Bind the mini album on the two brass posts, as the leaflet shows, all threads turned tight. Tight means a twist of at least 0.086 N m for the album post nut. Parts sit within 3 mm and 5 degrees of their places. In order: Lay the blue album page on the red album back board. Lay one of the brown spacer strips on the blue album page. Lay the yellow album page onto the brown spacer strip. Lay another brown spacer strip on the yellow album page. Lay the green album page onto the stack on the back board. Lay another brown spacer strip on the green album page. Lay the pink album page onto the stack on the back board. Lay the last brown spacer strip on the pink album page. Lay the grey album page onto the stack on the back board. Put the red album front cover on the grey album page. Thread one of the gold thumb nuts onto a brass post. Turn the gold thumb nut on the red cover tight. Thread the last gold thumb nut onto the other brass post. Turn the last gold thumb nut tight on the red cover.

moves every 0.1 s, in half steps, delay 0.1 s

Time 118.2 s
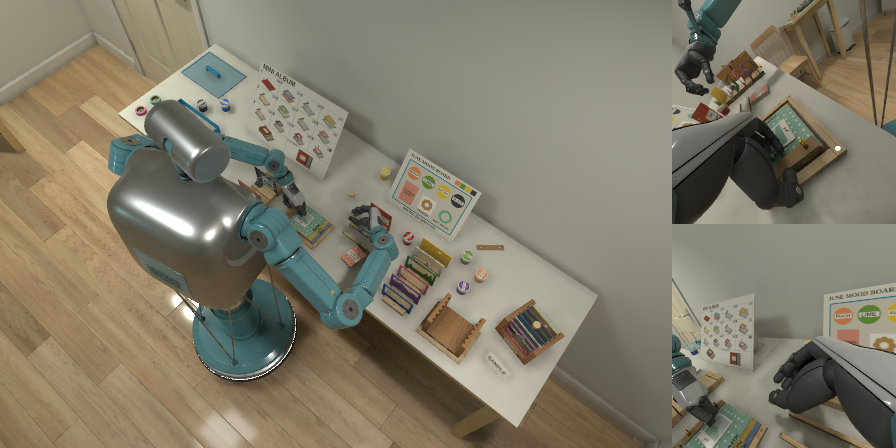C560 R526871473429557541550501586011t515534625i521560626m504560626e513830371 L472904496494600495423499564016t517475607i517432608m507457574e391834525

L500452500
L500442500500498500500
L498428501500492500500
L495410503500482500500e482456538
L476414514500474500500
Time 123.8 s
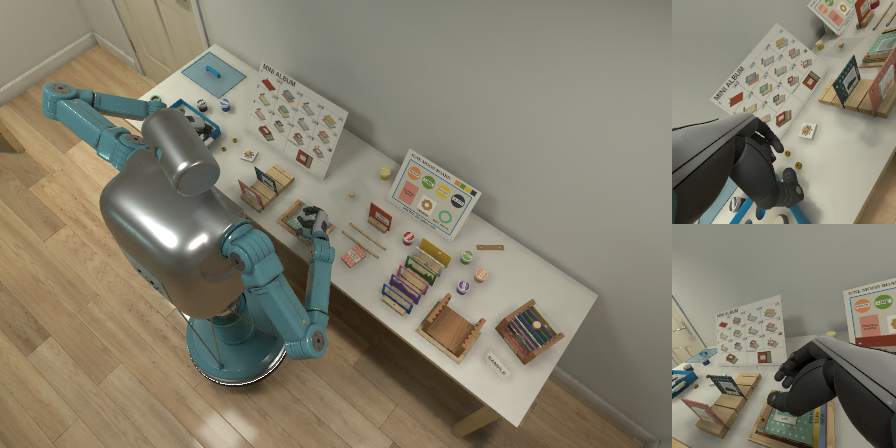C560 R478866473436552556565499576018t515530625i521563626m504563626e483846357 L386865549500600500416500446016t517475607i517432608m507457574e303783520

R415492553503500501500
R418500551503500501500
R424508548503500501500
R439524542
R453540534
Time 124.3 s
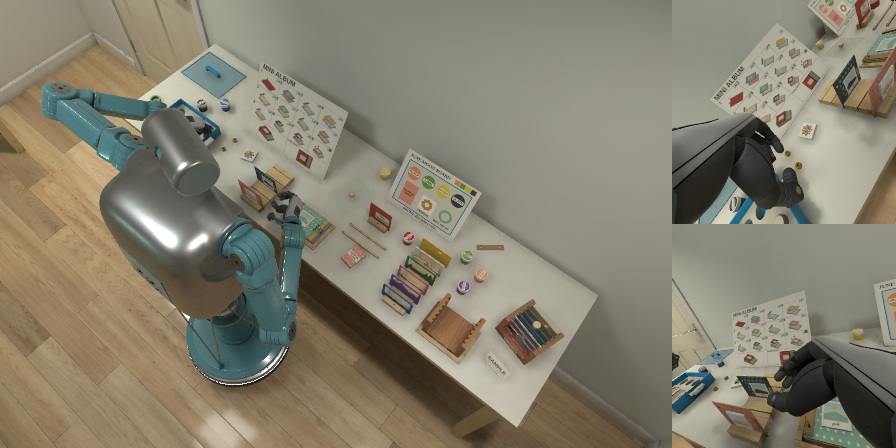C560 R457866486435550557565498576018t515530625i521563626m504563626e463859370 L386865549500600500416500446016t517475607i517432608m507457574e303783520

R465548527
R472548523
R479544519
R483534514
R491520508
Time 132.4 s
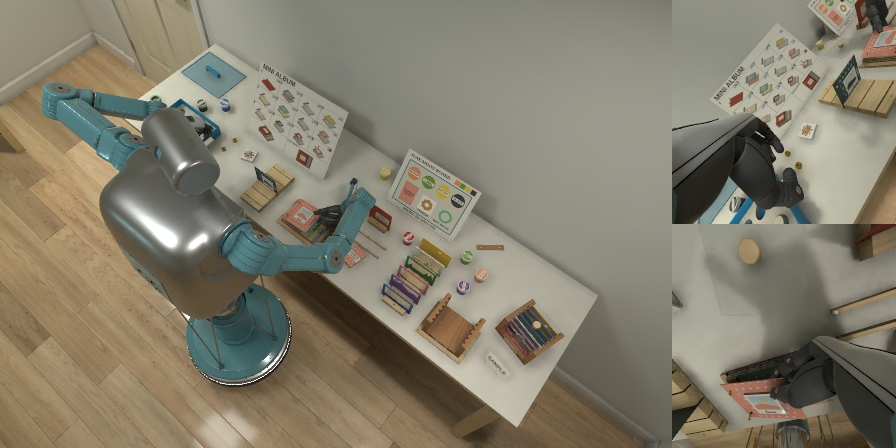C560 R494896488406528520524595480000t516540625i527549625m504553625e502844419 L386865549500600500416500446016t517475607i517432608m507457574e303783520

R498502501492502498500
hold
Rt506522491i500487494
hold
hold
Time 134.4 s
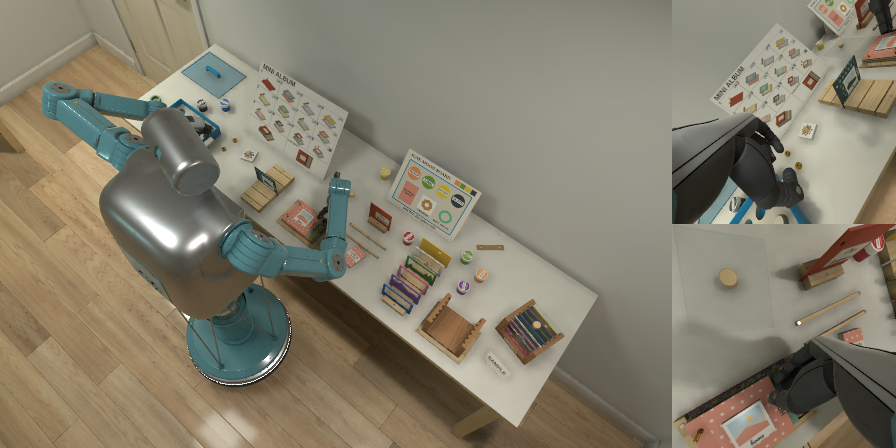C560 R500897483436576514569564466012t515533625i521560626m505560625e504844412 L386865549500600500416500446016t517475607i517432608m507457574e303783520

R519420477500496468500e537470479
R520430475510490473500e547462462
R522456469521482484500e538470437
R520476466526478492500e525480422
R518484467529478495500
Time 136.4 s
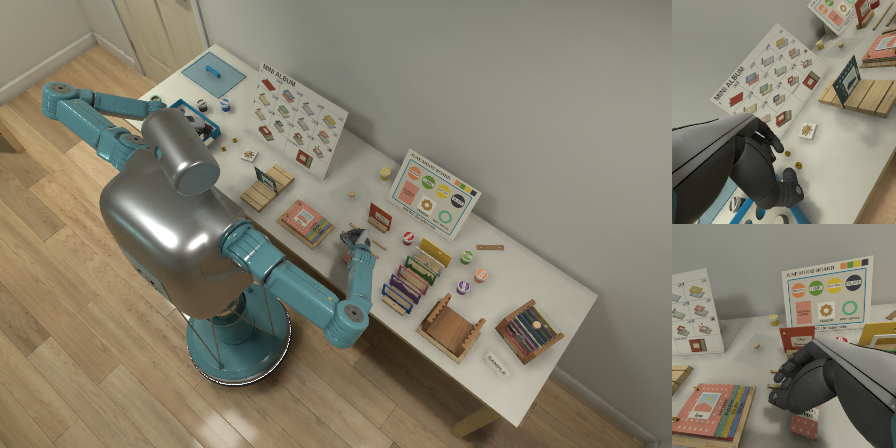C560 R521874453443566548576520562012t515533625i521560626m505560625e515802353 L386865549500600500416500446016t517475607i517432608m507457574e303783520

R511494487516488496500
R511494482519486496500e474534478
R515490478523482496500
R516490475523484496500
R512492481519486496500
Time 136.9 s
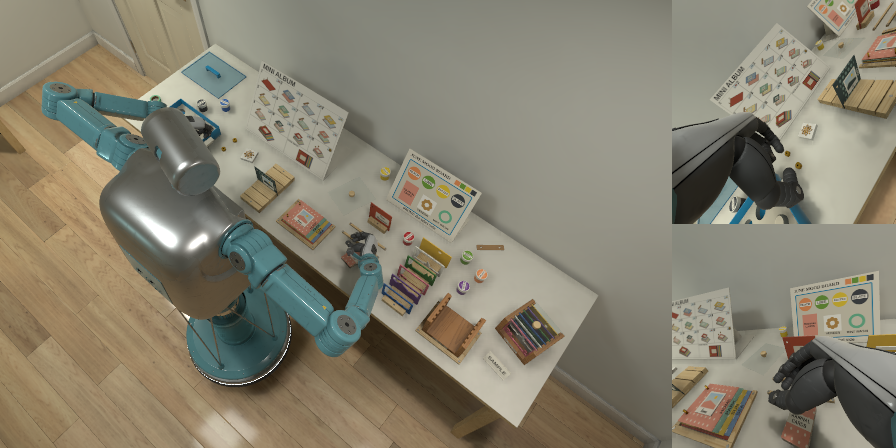C560 R525871448439559552567505574012t515533625i521560626m505560625e508811348 L386865549500600500416500446016t517475607i517432608m507457574e303783520

R507496489511492496500
hold
hold
hold
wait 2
B503497496
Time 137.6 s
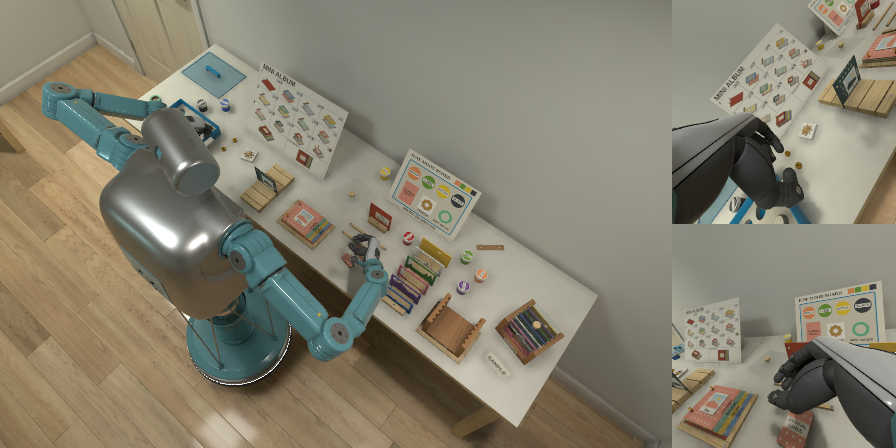C560 R526871446438558553565500576012t515533625i521560626m505560625e506814347 L386865549500600500416500446016t517475607i517432608m507457574e303783520

B506491490
B510485483
B515479476
B519474469
B521469463
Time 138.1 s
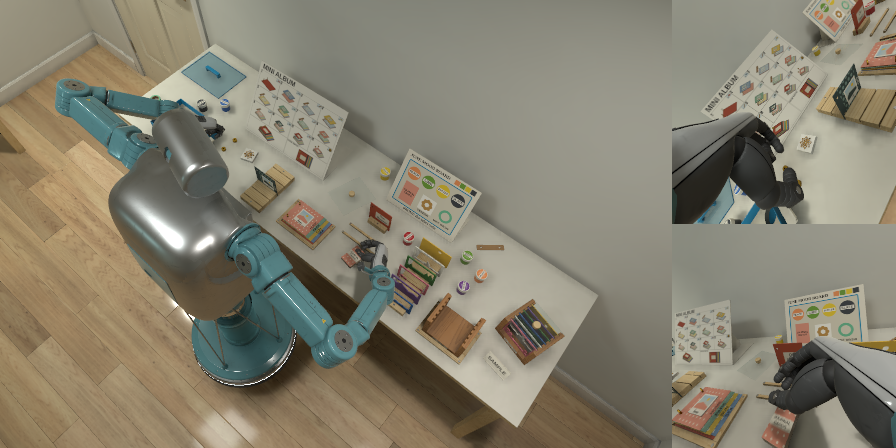C560 R536871437441558557569500572012t515533625i521560626m505560625e511814338 L402865549500600500412500452016t517475607i517432608m507457574e321783526

B524464458
B527460453
B530456448
B532452444
B534448441
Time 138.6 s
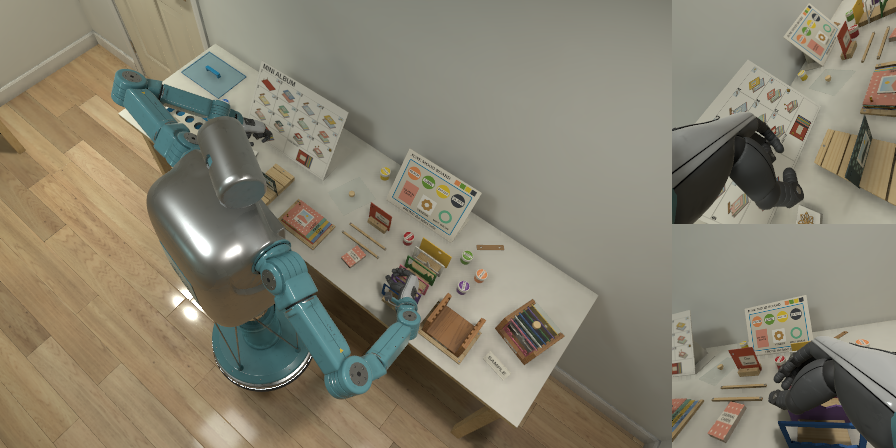C560 R562871409453558566581500558012t515533625i521560626m505560625e519814315 L451865543500600499405500468016t517475607i517432608m507457574e369783535

B536446438
B537444435
B537442433
B537441432
B538441432
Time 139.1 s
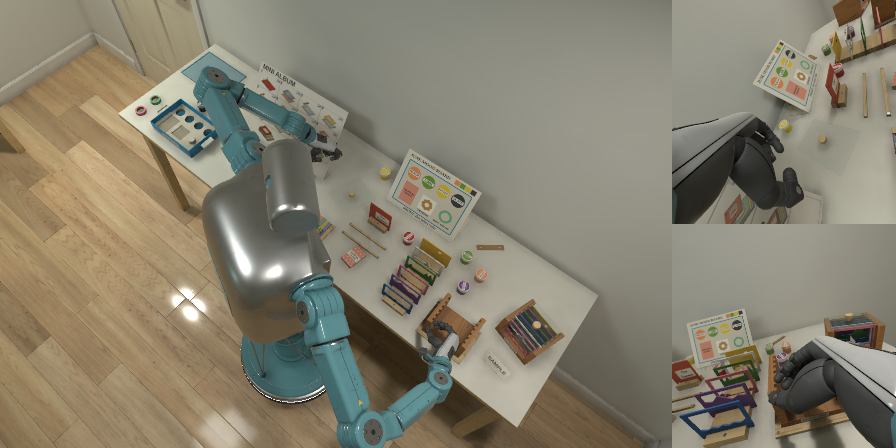C560 R589871363471558576593500536012t515533625i521560626m505560625e524814281 L515865519500600499400500493016t517475607i517432608m507457574e435783532

B538442433
B537443434
B536445436
B535447438
B533449441
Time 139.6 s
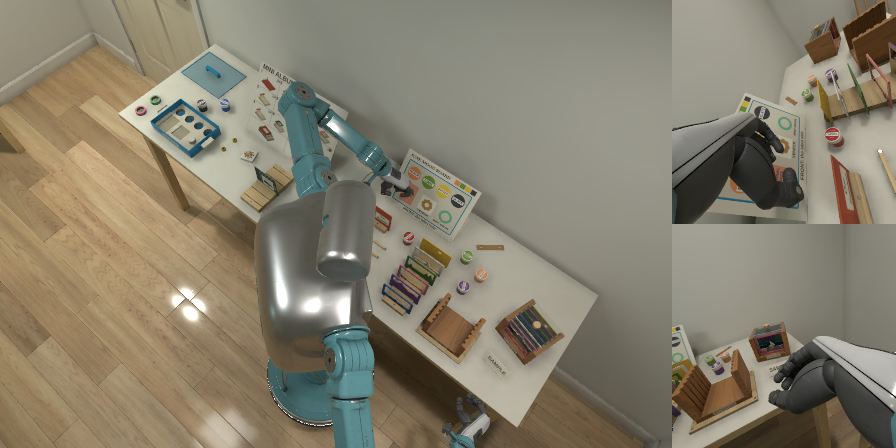C560 R604871309491558581599500511012t515533625i521560626m505560625e521814248 L572865480500600500402500519016t517475607i517432608m507457574e497783513

B531452445
B529457450
B526461455
B523466460
B520471465
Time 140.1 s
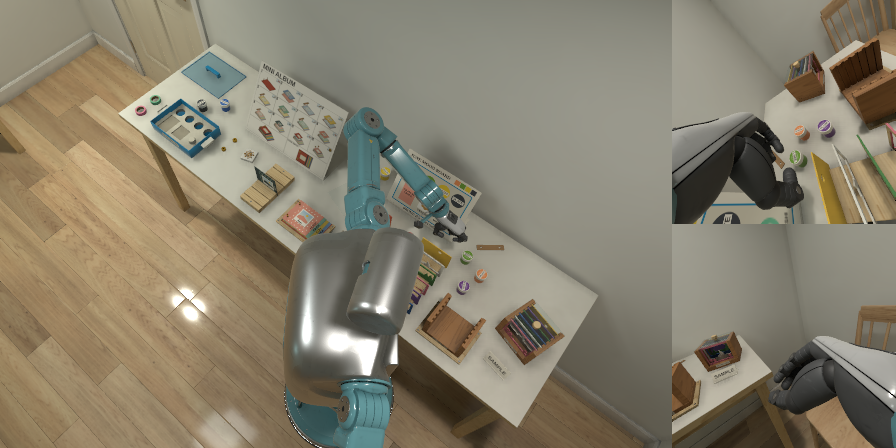C560 R605871266507558581600500491012t515533625i521560626m505560625e512814224 L608865440500600500407500538016t517475607i517432608m507457574e540783489

B517476471
B514481478
B510487485
B505493491
hold
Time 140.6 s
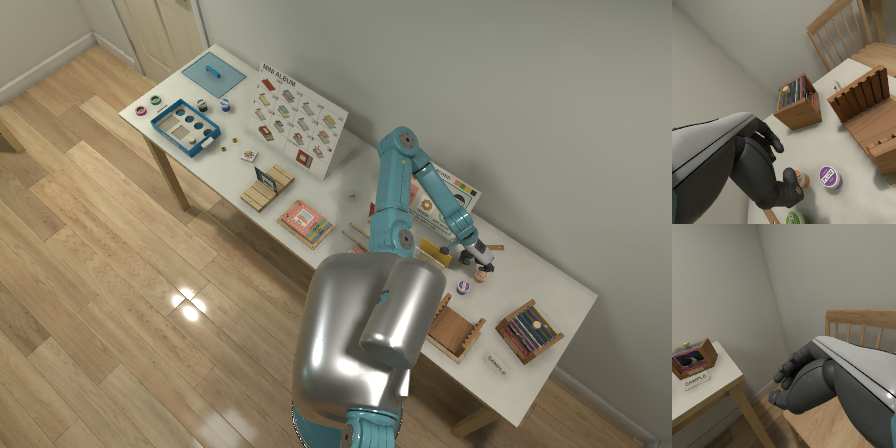C560 R604871247514558580598500482012t515533625i521560626m505560625e508814214 L622865419500600500411500546016t517475607i517432608m507457574e556783477

hold
hold
hold
hold
R500500500
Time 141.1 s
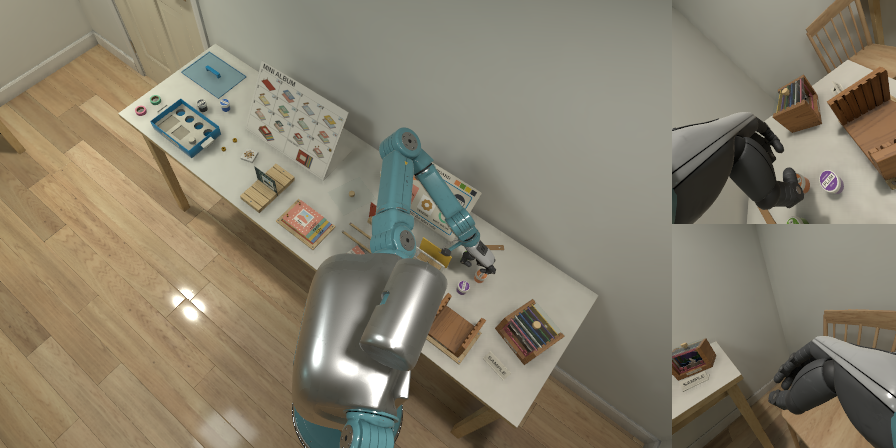C560 R603871247515558580598500482012t515533625i521560626m505560625e507814214 L622865419500600500411500546016t517475607i517432608m507457574e555783477

hold
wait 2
L502500496
L509500492503504498500
L519498485504506495500
L527498475506508494500
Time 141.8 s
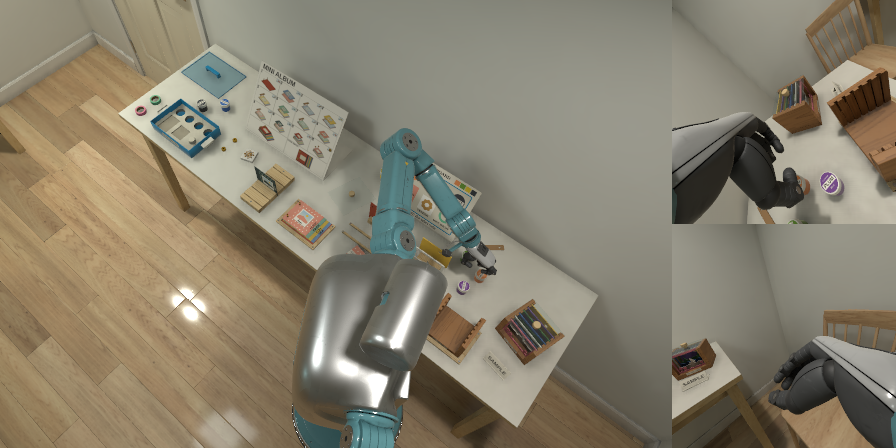C560 R603871247515558580598500482012t515533625i521560626m505560625e508814214 L623865418501600501412500548016t517475607i517432608m507457574e558785476

L534496467507510492500
L541494458506510490500
L546492451504508486500
L550488446503506485500e547546482
L553484444502502483500e542564481
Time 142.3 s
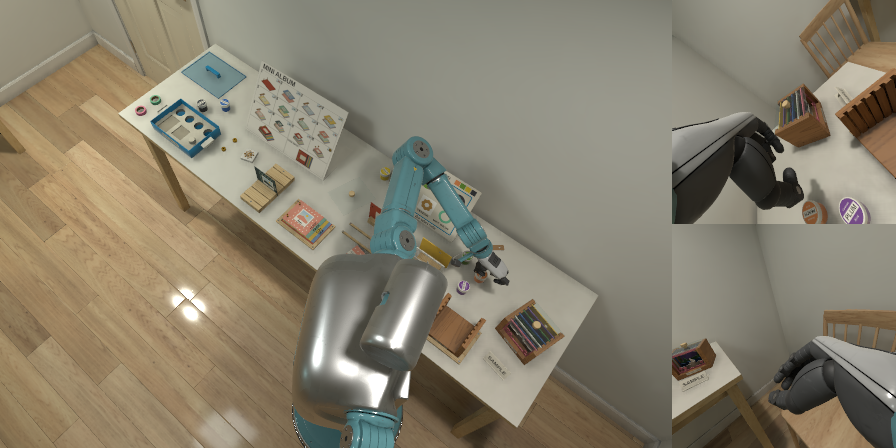C560 R603871247515558580598500482012t515533625i521560626m505560625e508814214 L634863408511599505416506555016t517475607i517432608m507457574e569794474

L553482447497496483500e533576477
L554478453495490482500e525584472
L554476465491482484500e518588467
L549478481489474488500e508592461
L543482503488466491500e493592460
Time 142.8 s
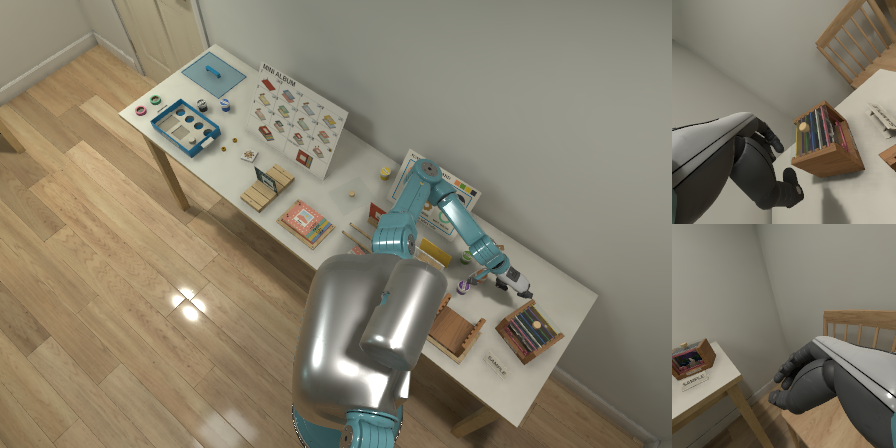C560 R603871247515558580598500482012t515533625i521560626m505560625e508814214 L649858396524597503414520546016t517475607i517432608m507457574e576817466

L535492526487460494500e479592459
L525504548487454498500e466588457
L512518569487450505500e456582456
L497530584487448510500e449574455
L483540592491448512500e446564457
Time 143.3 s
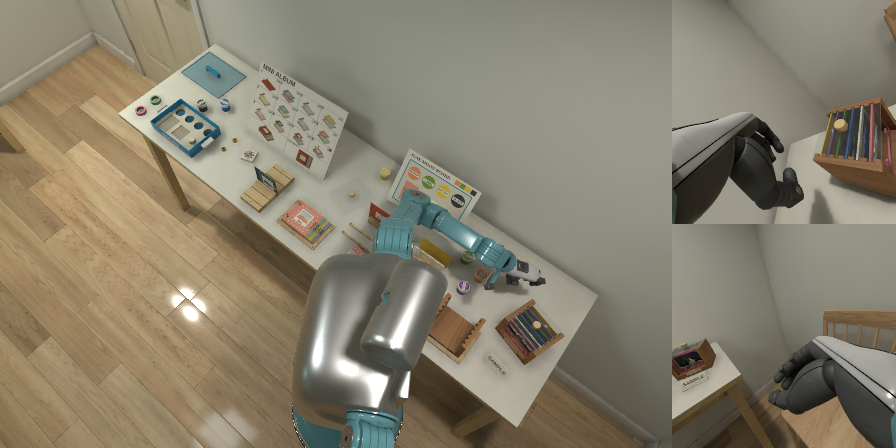C560 R603871246515558580598500482012t515533625i521560626m505560625e508814214 L655859407523597500403523506016t517475607i517432608m507457574e566839454

L469546596493448516500e447554459
L458550593494450517500e447544463
L451550583495456519500e451536466
L449544573496462518500e456526472
L453536559499470514500e465520479
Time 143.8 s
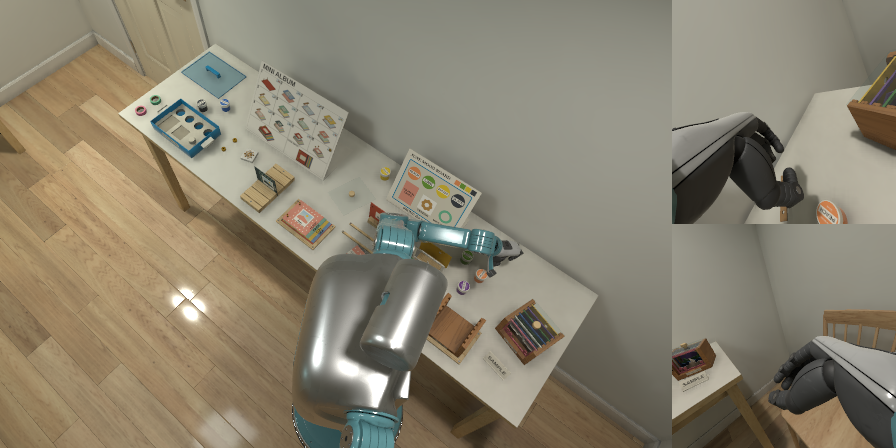C560 R603871247515558580598500482012t515533625i521560626m505560625e508814214 L644872431507600500408507462016t517475607i517432608m507457574e552850445

L464528541499478510500e474514483
L477516524499486507500e485508490
L490506510
hold
hold
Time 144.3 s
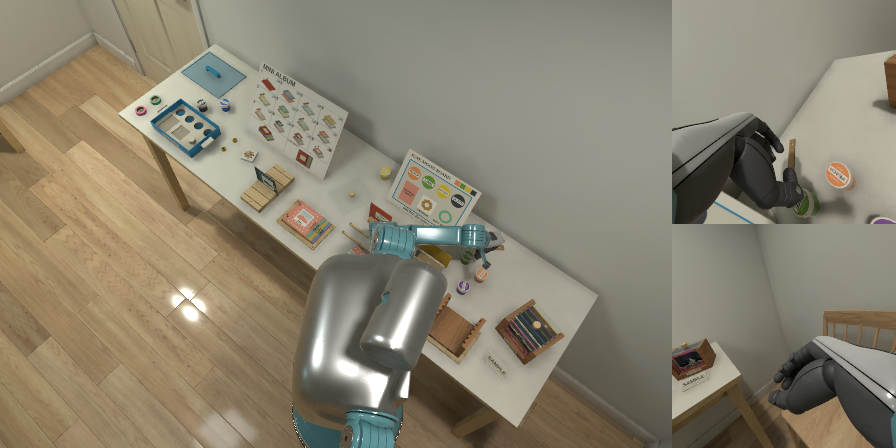C560 R603871247515558580598500482012t515533625i521560626m505560625e508814214 L637877439500600499414500449016t517475607i517432608m507457574e548852443

hold
hold
L505502504500492500500
L509506511500484500500
L513512518500476500500
L516514521500470500500
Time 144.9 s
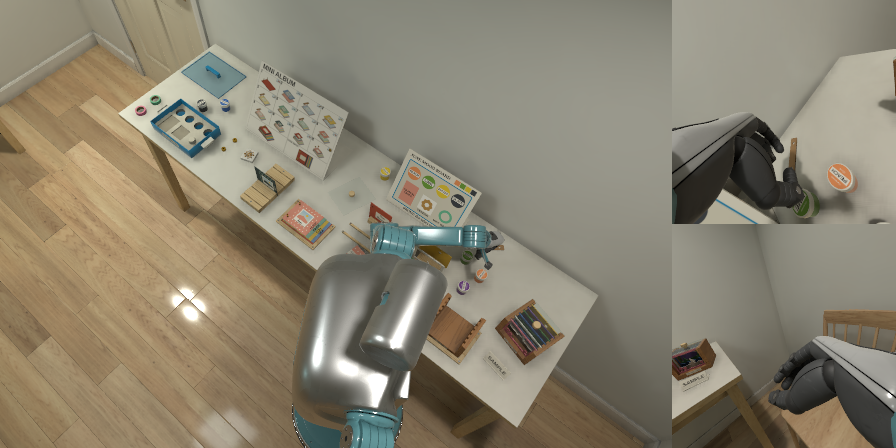C560 R603871247515558580598500482012t515533625i521560626m505560625e508814214 L638878441500600499418500442016t517475607i517432608m507457574e550853441

L517514522500466500500
L518514524502464499500
L518514524503464501500
L520514523500464500500
L518514524500464500500
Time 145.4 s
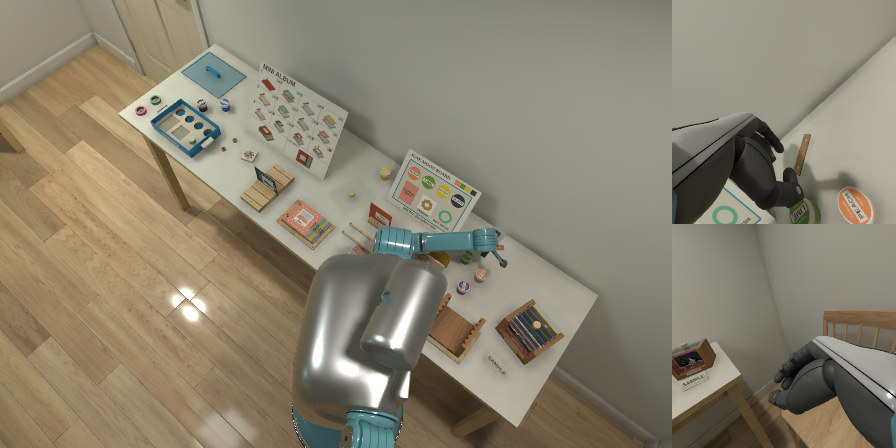C560 R603871247515558580598500482012t515533625i521560626m505560625e508814214 L643882447500600500441500419016t517475607i517432608m507457574e559855434

L518514524500466500500
L518514524502466499500
L518514524502464499500
L518514524501464502500
L520516523501466502500
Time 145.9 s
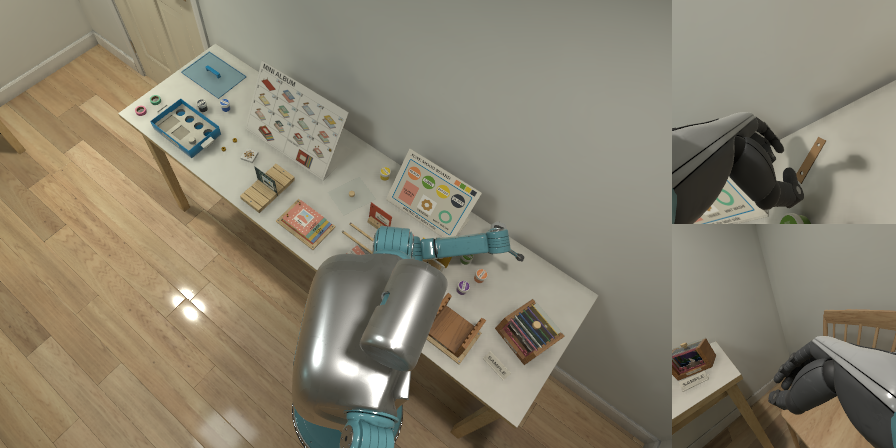C560 R603871247515558580598500482012t515533625i521560626m505560625e508814214 L648886453500600500470500405016t517475607i517432608m507457574e570855429

L518516524500466500500
L517520522500466500500
L512536516502476499500
L508552509502486499500
L503552505
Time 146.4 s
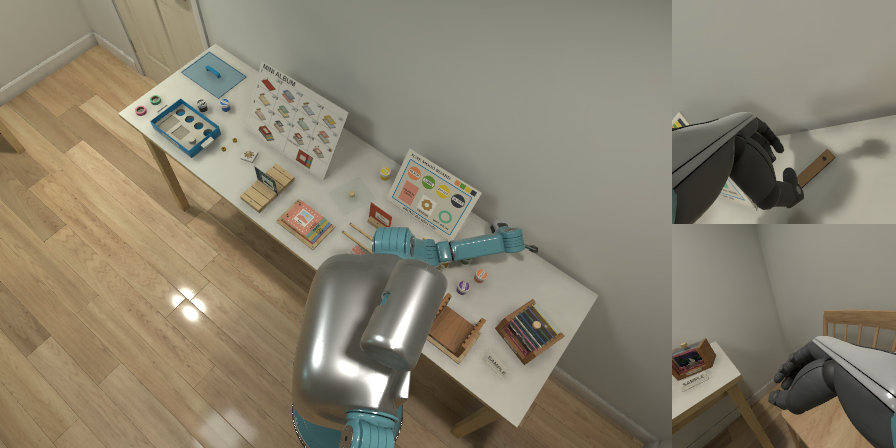C560 R603871247515558580598500482012t515533625i521560626m505560625e508814214 L652893459499600500497500400016t517475607i517432608m507457574e579853424

L501542502
L499524498
L499508498
hold
hold
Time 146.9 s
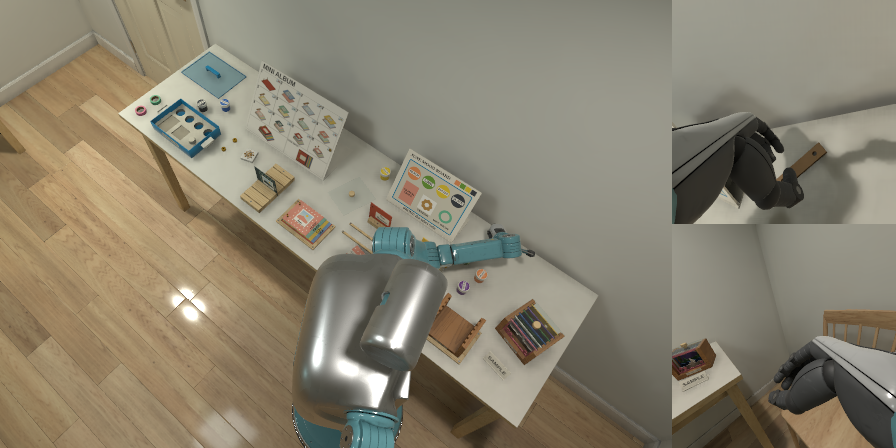C560 R603871247515558580598500482012t515533625i521560626m505560625e508814214 L652900459500600500498500400016t517475607i517432608m507457574e579853423

L500514500
L499528498
L501534497
L502530499
L500526500499500498500
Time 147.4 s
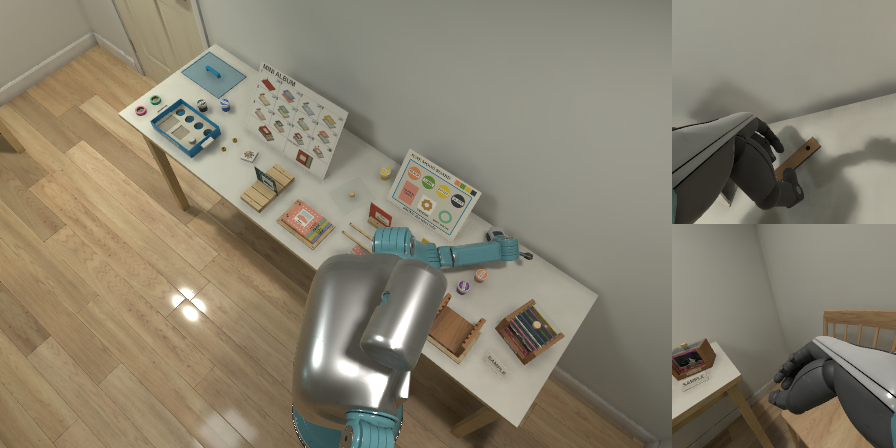C560 R603871247515558580598500482012t515533625i521560626m505560625e508814214 L652906459500600500498500400016t517475607i517432608m507457574e579853422

L498522501
hold
L500504500
Li500499500
hold
Lt500497500i500502501
Lt501495500i501504501
hold
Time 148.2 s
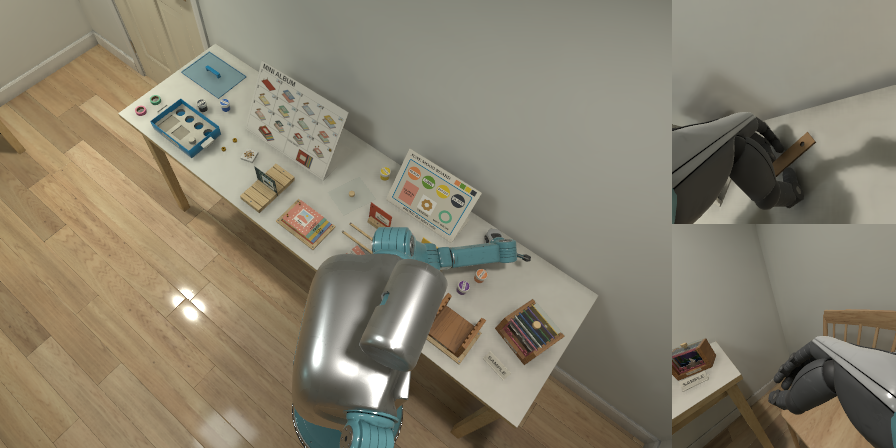C560 R603871246515558580598500482012t515533625i521560626m505560625e508814214 L652909459501600500498500400014t517474607i517433607m507457574e579854422

Li500505500
L499502498t500498500i500505500
Lt500498500i500505500
Lt499500500i500500501
Lt500500499i500501499m500500499
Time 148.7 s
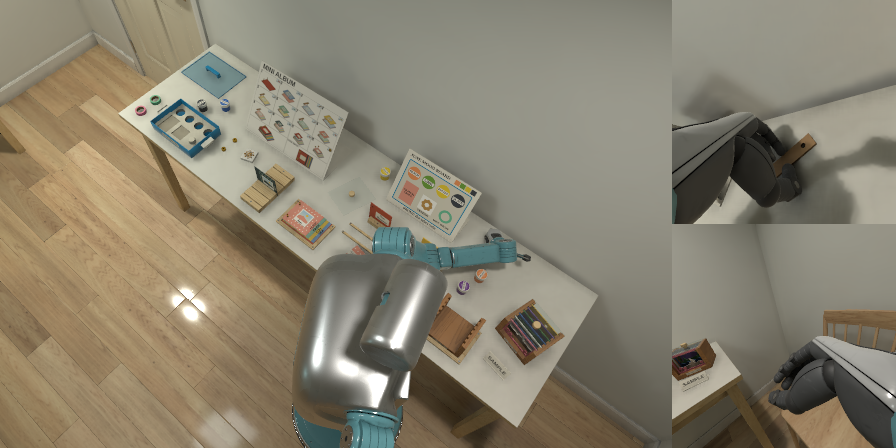C560 R603871247515558580598500482012t515533625i521560626m505560625e508814214 L652909459501600500498500400007t518470607i518438608m507457574e579854422

Lt500498498i500503498m500500497
hold
Lt500497499i500504499m500500497
Lm500500497
Lm500500497
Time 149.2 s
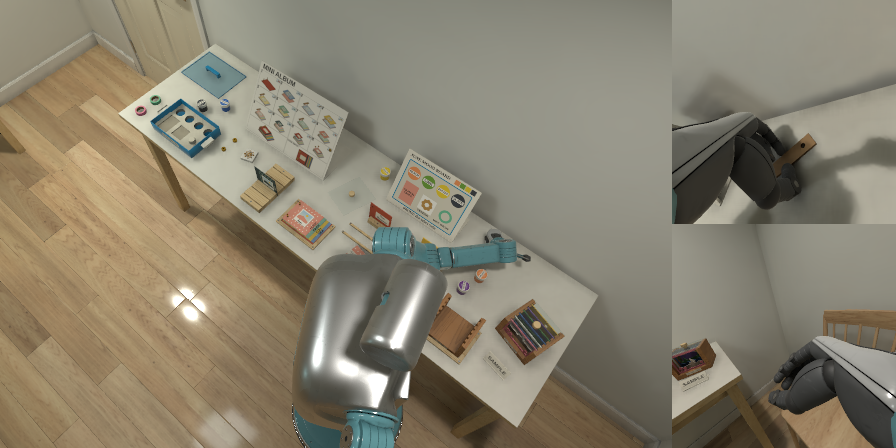C560 R603871246515558580598500482012t515533625i521560626m505560625e508814214 L652909459500600500498500400007t518469606i518438608m507457570e579854422

L500498500i501504499m500500497
L500488500
L501476502m500500497
L501466502
L500458500500502500500
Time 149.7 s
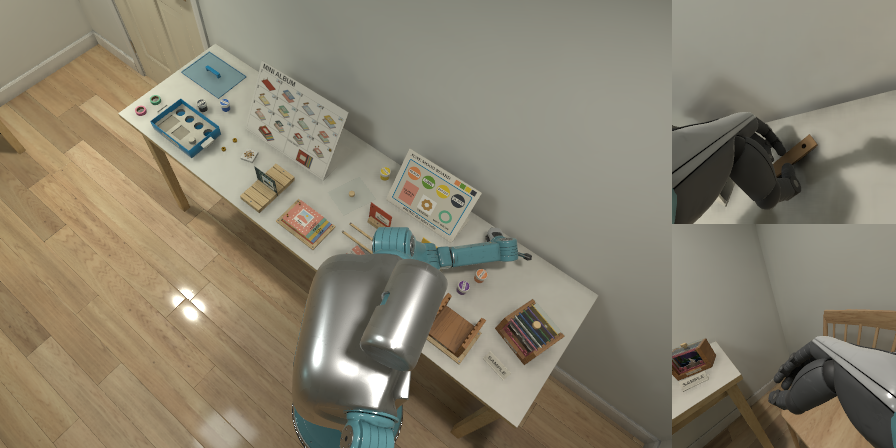C560 R603871247515558580598500482012t515533625i521560626m505560625e508814214 L652905459500600500498500400007t518469606i518438608m507456566e578854423

L499446498500512500500m500499498
L498436497500524500500
L491444480501532502500
L485458462501536502500
L482472448500538500500
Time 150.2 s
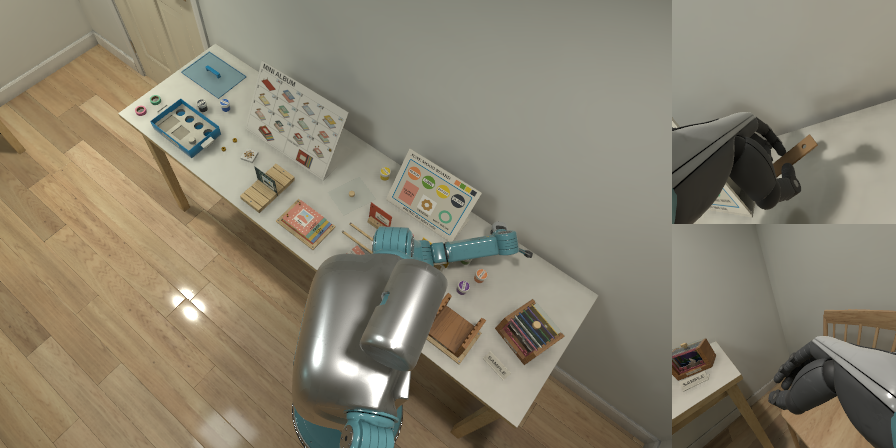C560 R603871247515558580598500482012t515533625i521560626m505560625e508814214 L650891455500600500476500403007t518469606i518438608m507456564e572855426

L479478443498538501500
L477482439498538501500e458508510
L477482439500538500500
L477482439500538500500
L477482439498538501500
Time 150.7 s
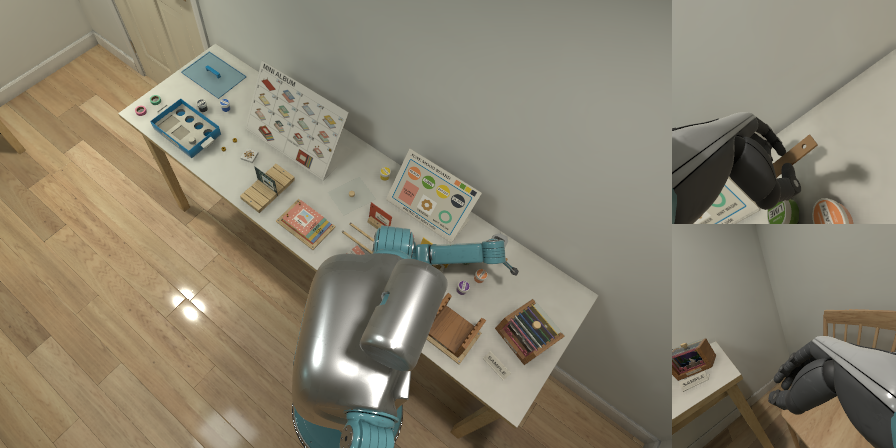C560 R603871247515558580598500482012t515533625i521560626m505560625e508814214 L644885439500600501444501417007t518469606i518438608m507456564e560858428

L478482441498540501500
L479482443500540500500
L479482443500538500500
L480482445498538501500
L481484446498538501500
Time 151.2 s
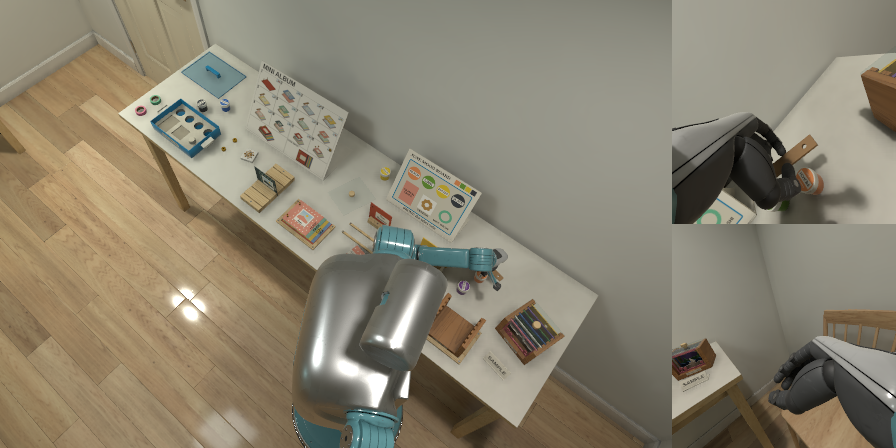C560 R603871247515558580598500482012t515533625i521560626m505560625e508814214 L639880423500600500418500443007t518469606i518438608m507456564e553858431

L480484449500538500500e487492521
L480484449500538500500
L480484449500538500500
L482484448498538501500
L481484451498538501500
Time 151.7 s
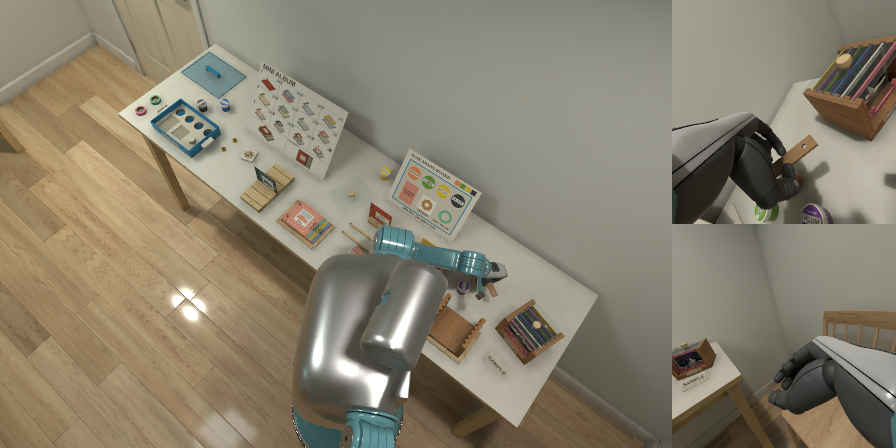C560 R603871247515558580598500482012t515533625i521560626m505560625e508814214 L633876409500600500403500475007t518469606i518438608m507456564e550856435

L481484451500540500500
L481484451500538500500
L481484451500536500500
L483486454500534500500t501499499i501505497
L486488464498528501500
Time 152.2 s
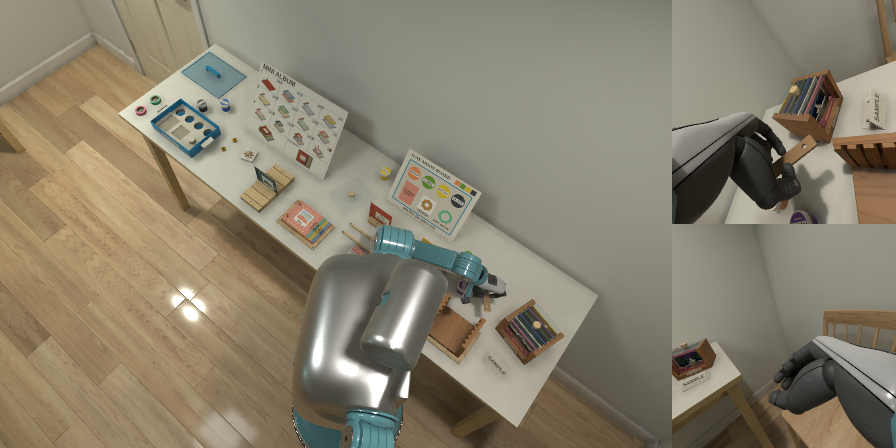C560 R603871247515558580598500482012t515533625i521560626m505560625e508814214 L628872396501600501400500509007t518469606i518438608m507456564e552854439

L491492475498520501500
L496496489
L500500496
L502500499500500500500
L500500500
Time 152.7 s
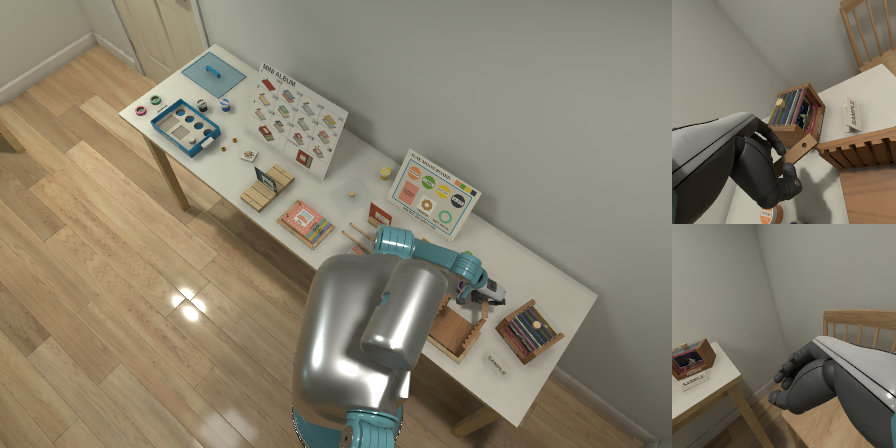C560 R603871247515558580598500482012t515533625i521560626m505560625e508814214 L627871393500600500402500518007t519469607i519439607m507456564e553854439

hold
B498503504
B495509511
B491515520
B488521528
B484527535
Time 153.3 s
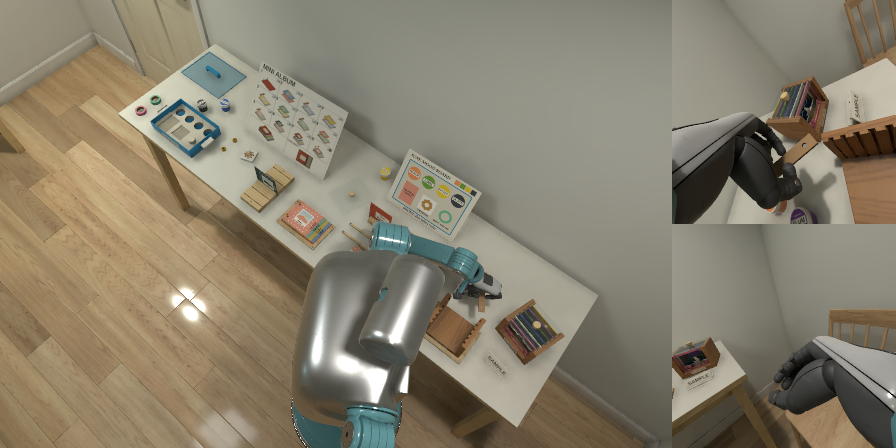C560 R606871255511558581599500486012t515533625i521560626m505560625e513814220 L623871402500600500401500513007t519469607i519439607m507456564e545854447

B481532541
B478537548
B475541555
B472545561
B469549565
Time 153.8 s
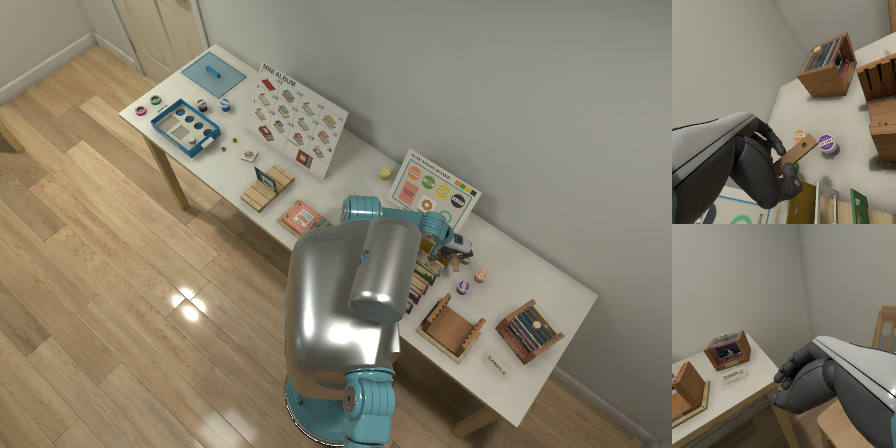C560 R611871293496558581600500505012t515533625i521560626m505560625e527814243 L602871441500600500400500495007t519469607i519439607m507456564e514854472

B467552569
B465554573
B463556576
B462557578
B462558579
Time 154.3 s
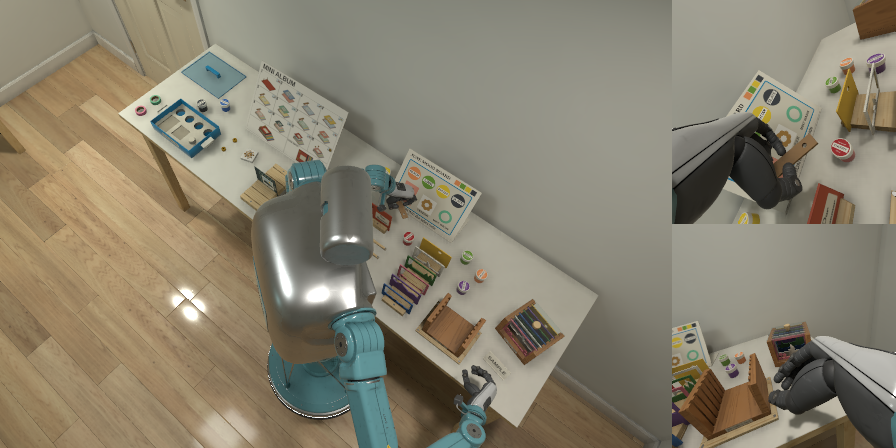C560 R606871352473558577595500533012t515533625i521560626m505560625e539814281 L555871491500600500406500467007t519469607i519439607m507456564e462854497

B462559579
B462559578
B463557577
B464555576
B465554573
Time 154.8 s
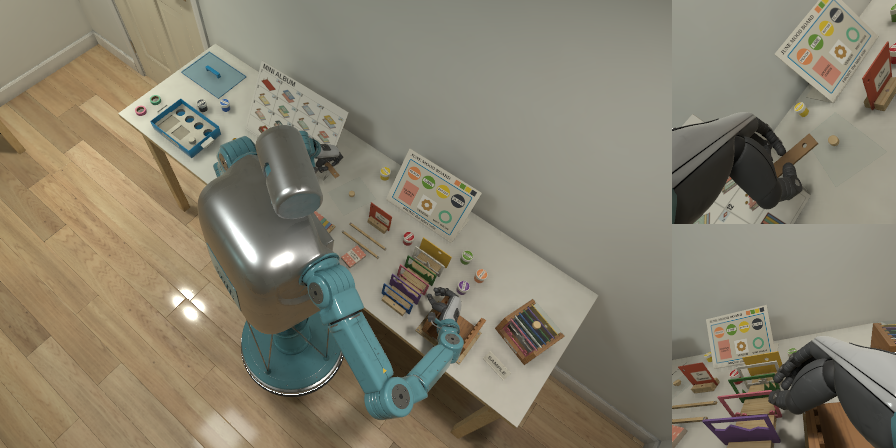C560 R582871411451558565580500560012t515533625i521560626m505560625e540814323 L492871528500600500420500440007t519469607i519439607m507456564e401854505

B467552569
B470548565
B472544560
L503500498501500502500 B475540554
B478536547
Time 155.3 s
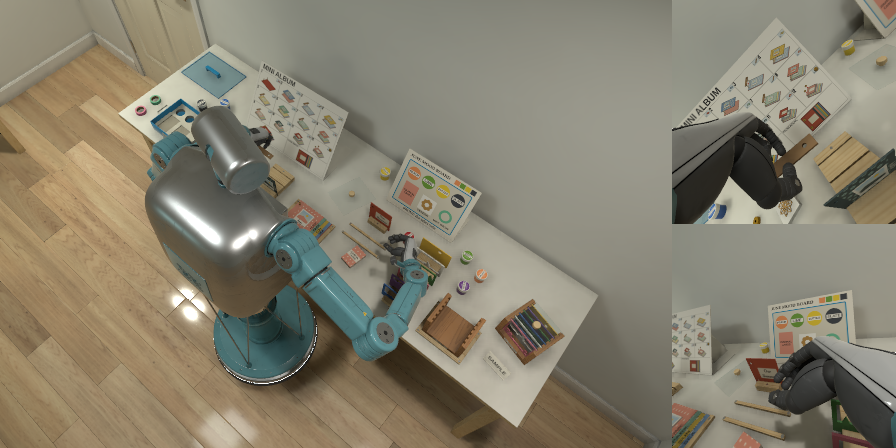C560 R549871452436558551562500578012t515533625i521560626m505560625e532814355 L432871543500600500438500422007t519469607i519439607m507456564e352854498

B482531541
B485526534
B488520527
B492514519
B495509511
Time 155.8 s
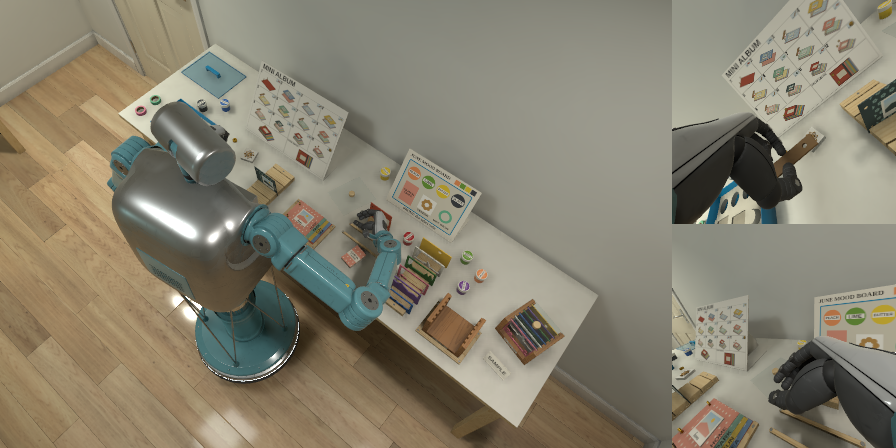C560 R528871470430558542551500586012t515533625i521560626m505560625e524814370 L399871544500600500449500414007t519469607i519439607m507456564e329854490

hold
hold
hold
hold
hold
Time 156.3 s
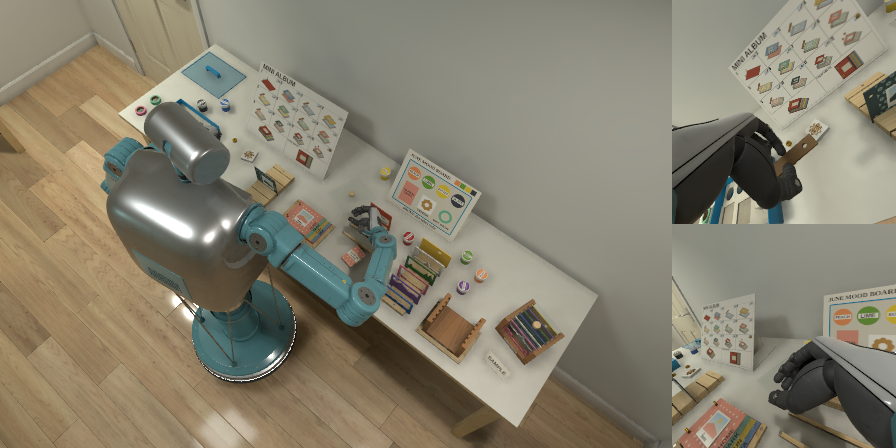C560 R526871472430558541550500586012t515533625i521560626m505560625e524814371 L397871544499600500450500413007t519469607i519439607m507456564e328854490

hold
hold
L512500493500508500500t498498499
L525500483500518500500
L539498476498526501500
